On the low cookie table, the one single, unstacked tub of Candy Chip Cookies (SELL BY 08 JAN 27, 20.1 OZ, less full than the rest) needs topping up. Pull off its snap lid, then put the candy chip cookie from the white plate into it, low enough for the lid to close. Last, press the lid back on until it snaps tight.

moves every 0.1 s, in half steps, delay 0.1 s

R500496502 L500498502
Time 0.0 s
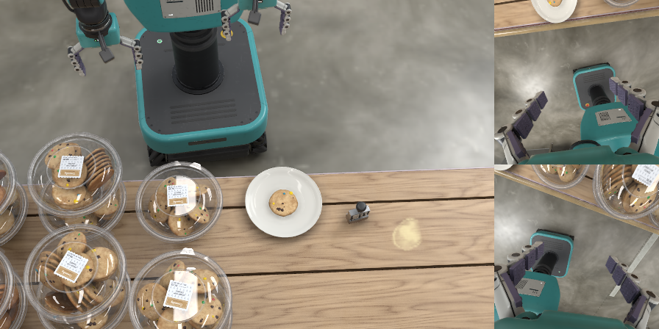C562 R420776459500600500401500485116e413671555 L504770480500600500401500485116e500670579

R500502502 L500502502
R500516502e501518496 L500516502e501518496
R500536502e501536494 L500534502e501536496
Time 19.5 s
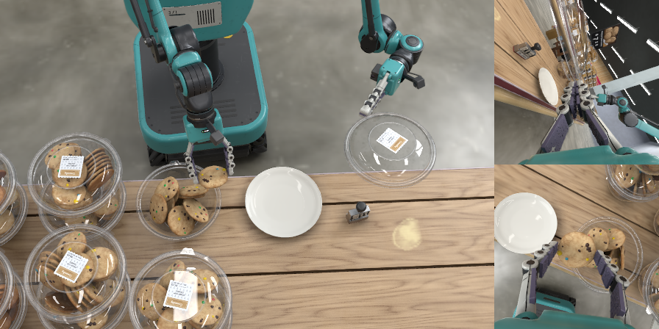C562 R475820414512588455404499473074e435705519 L576816456444492417496401512000e568742538

R398516513489512496500
R419528510
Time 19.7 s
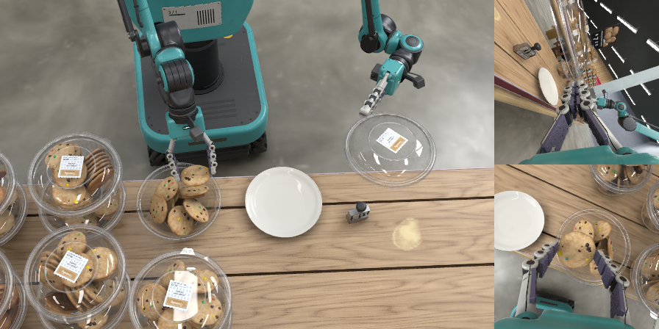C562 R463821416511586450402500479074e430702520 L576816456444492417496401512000e568742538

R440536508496504499500
R457534505
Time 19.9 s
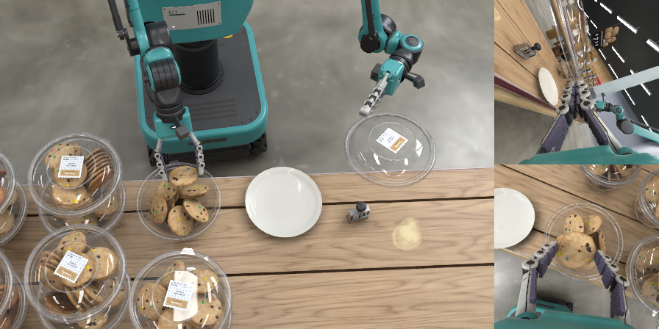C562 R458823417511585449402500480074e429702520 L576816456444492417496401512000e568742538

R473524503
R487510504
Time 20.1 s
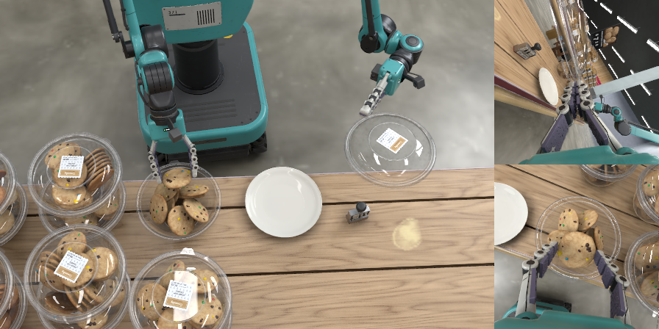C562 R454827417511585448402500480074e427704517 L576816456444492417496401512000e568742538

hold
hold
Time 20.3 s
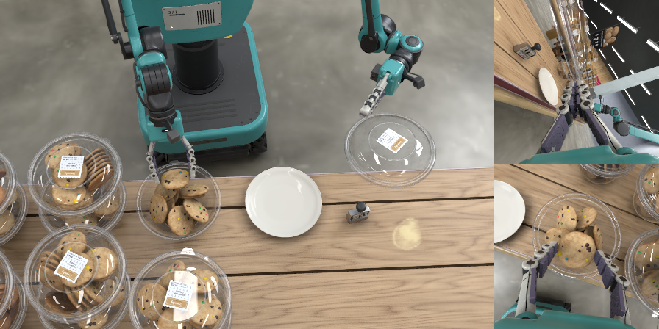C562 R454828417510585448402500480074e427704517 L576816456444492417496401512000e568742538

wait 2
R498500500
R498504500
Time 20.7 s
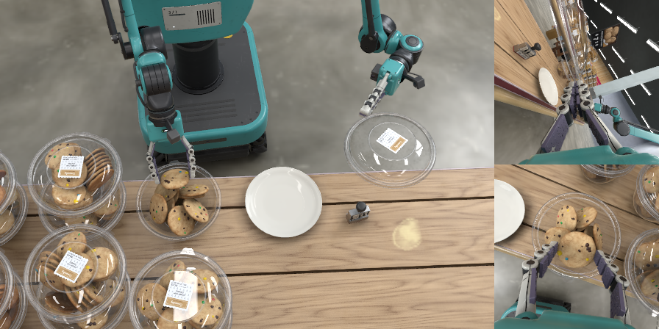C562 R454828417510585448402500480074e427704517 L576816456444492417496401512000e568742538

R498508502
R498510502
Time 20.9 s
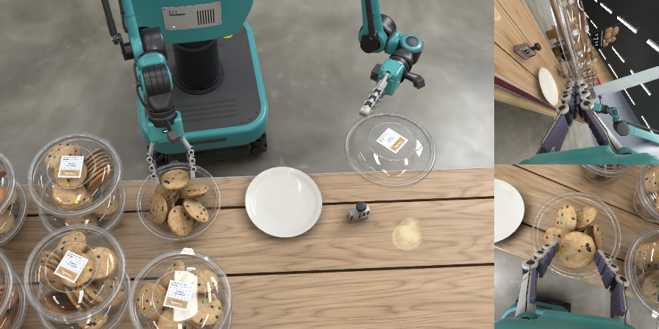C562 R454828417510585448402500480074e427704517 L576816456444492417496401512000e568742538

R498510502
R498510502
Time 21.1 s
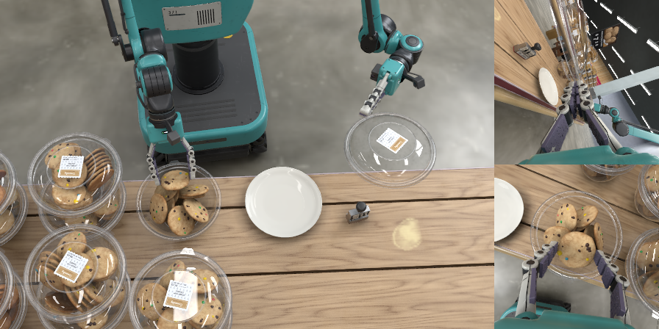C562 R454830417510585448402500480074e428705516 L576816456444492417496401512000e568742538

R498510502
R500510502
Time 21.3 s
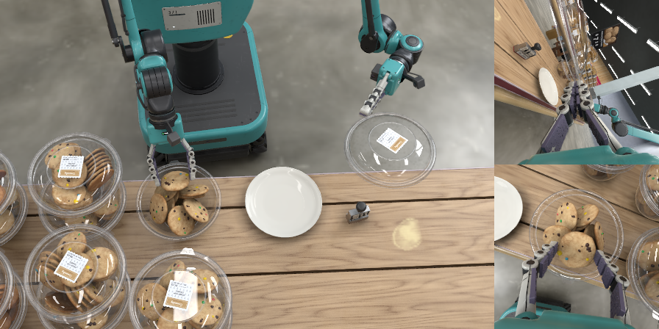C562 R454831417510585448402500480074e428706515 L576816456444492417496401512000e568742538

R500510502
R500508502
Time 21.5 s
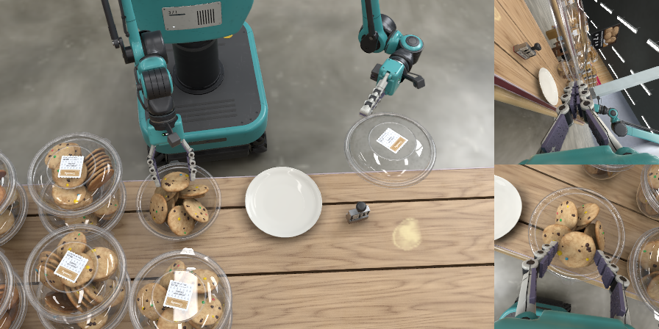C562 R454832417510585448402500480074e428707514 L576816456444492417496401512000e568742538

R498506502
hold
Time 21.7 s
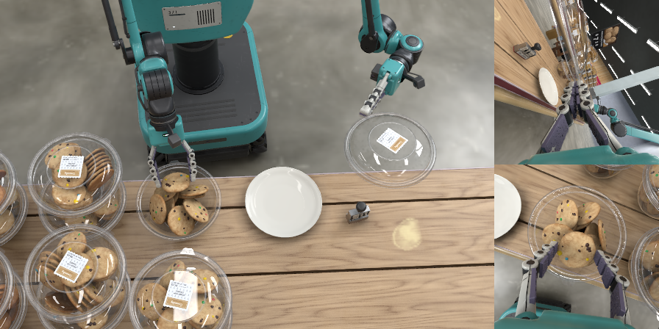C562 R454833417510585448402500480074e428707514 L576816456444492417496401512000e568742538

hold
hold
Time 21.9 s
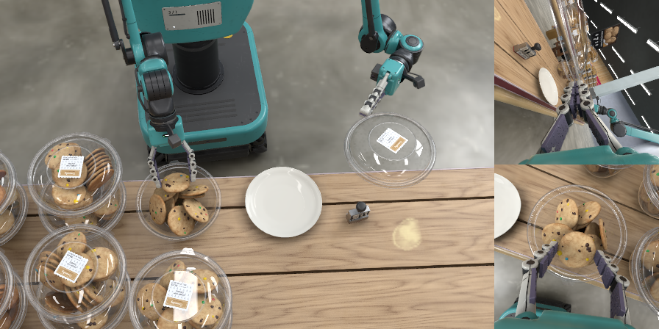C562 R454833417510585448402500480074e428708513 L576816456444492417496401512000e568742538

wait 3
R498498500
hold
hold
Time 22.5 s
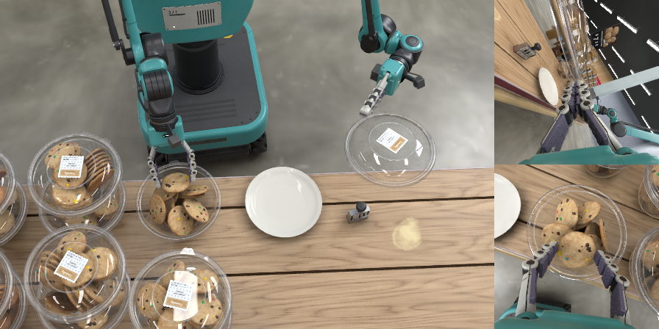C562 R454833417510585448402500480074e428708513 L576816456444492417496401512000e568742538

R498498500500500500507 L479496492500504498500
L456496482500508498500
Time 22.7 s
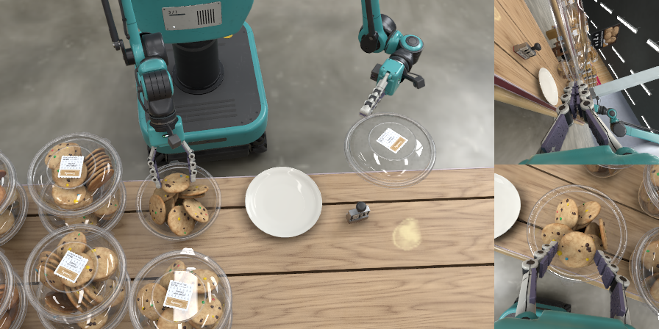C562 R454833417510585448402500480074e428708513 L575816456444493417496401512000e568742538

L424496469500516500500
R498494502 L402496459500520500500
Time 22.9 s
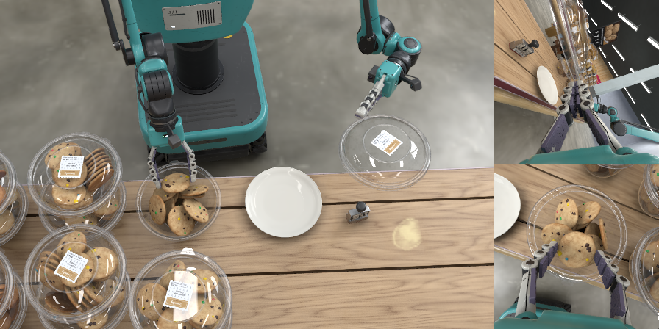C562 R454834417510585448402500480080e428708513 L571816454442493419496401512000e567742537

R499478508 L388496454500524500500
R496456510502500500460 L382496453500524500500
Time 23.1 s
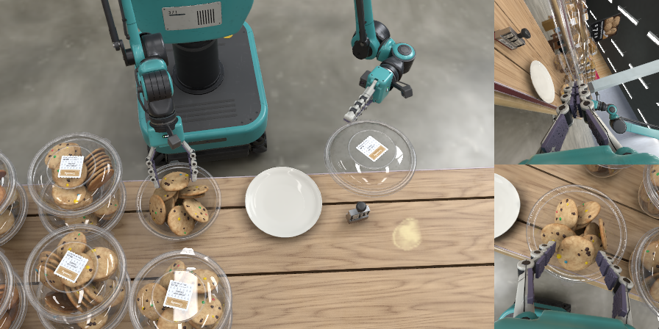C562 R454833417510585448402500480081e428707514 L560816449436493424497401512000e563742531

R495430503510502502460 L380494455500524500500
R493410493522502504460 L379494459498524500500
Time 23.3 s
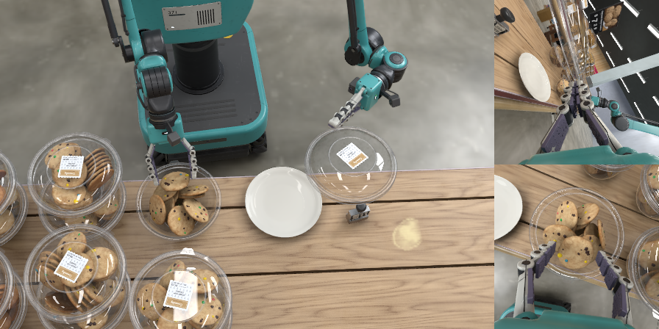C562 R453829418510585449402500480081e428706515 L553816446432493427498401512000e561742529

R494392479532504505500 L378496465498524500500
R493378470539504507500 L377498472500524500500
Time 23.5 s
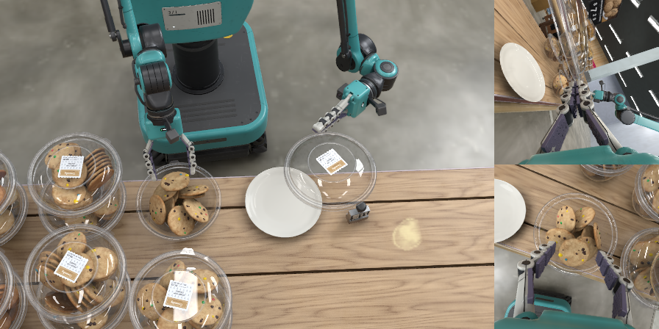C562 R453819416508590458402500481081e426701521 L540816442425492434499401513000e554742522

R492370466541504507500 L374498476500526500500
R492368466543504508460 L374496480500526498500
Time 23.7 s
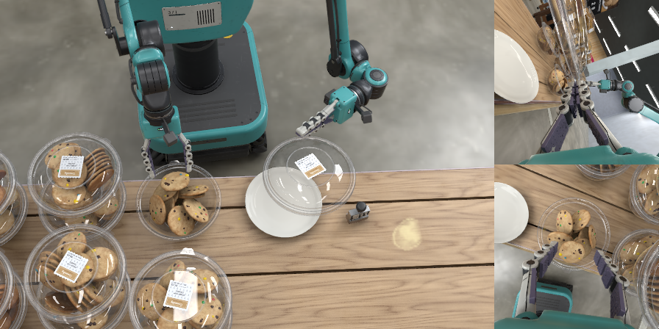C562 R453812414506594466402500483064e425700522 L532816440422492438500401512000e552742520

R491368468544504506460 L374496480500526498500
R491374470542504505460 L373496484500524500500
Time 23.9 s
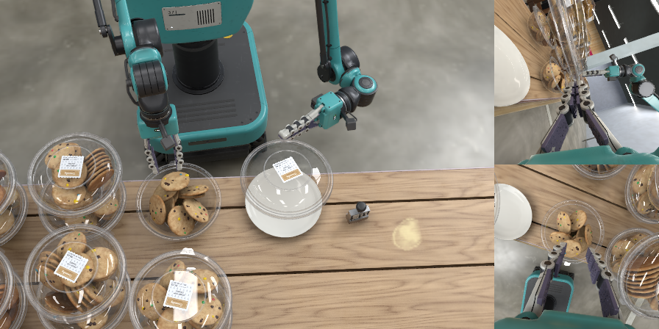C562 R452800411503598479401500484041e425701521 L521816438417493444500401512000e547742517

R492396476533504506460 L373498486500524500500
R495422483524502504500 L372498490500524500500
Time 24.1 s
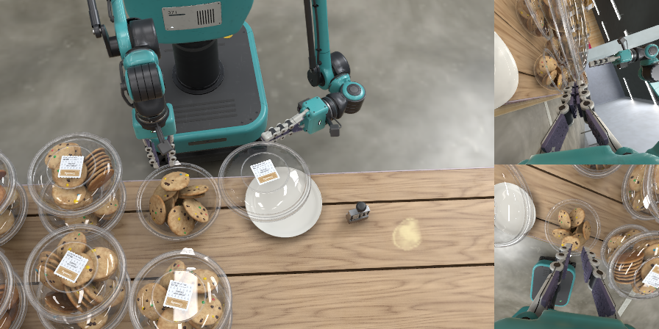C562 R451788407501600494401500485000e425706514 L508816436413493452502401512000e539742512

R497456491514502502500 L373500494500524500500
L373500496500524500500
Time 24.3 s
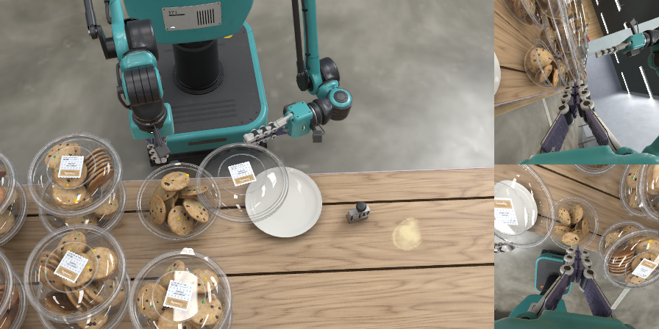C562 R451783406500600499401500485000e426709511 L497816435409493459502401512000e533742509

R498494500 L374500498498524500500
L379504497498522500500
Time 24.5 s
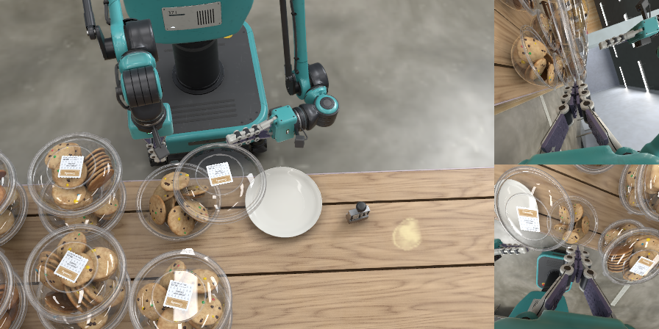C562 R451782406500600500401500486000e426710511 L486816435407493465503401512000e528743506

L397516498500518500500
L421530496500514500500
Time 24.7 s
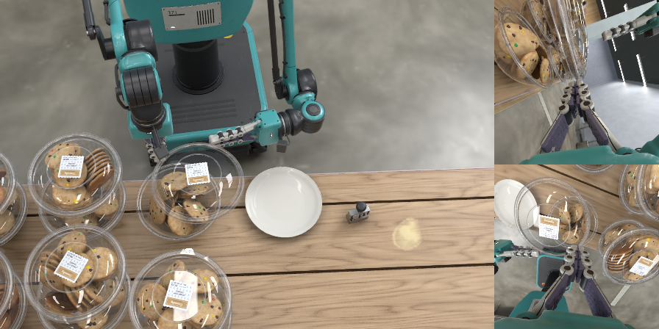C562 R451782406500600500401500486000e426710510 L476817434405493471504401512000e522744504

L448538495500510500500
L468540495
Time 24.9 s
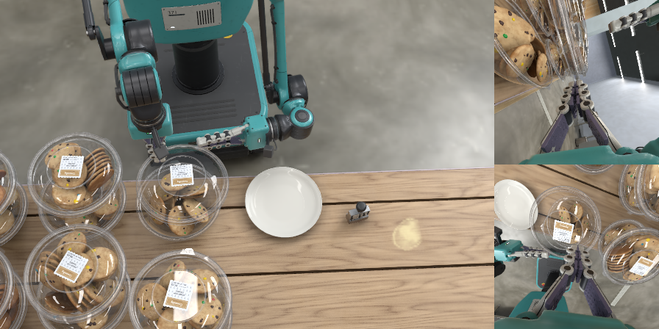C562 R451782406500600500401500486000e426710510 L471820434404493474504401511000e520746503

L484526497
L494512501
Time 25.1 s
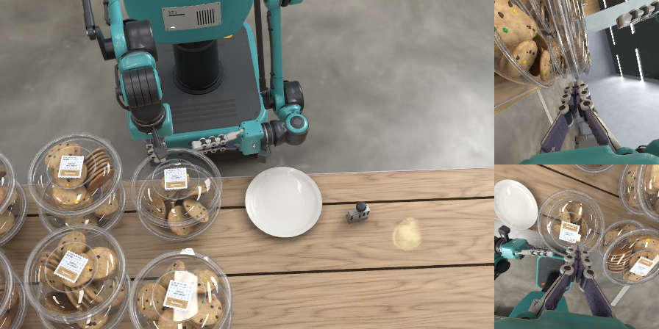C562 R451783406500600500401500486000e426710511 L469824433403493475505401511000e519750502

hold
hold
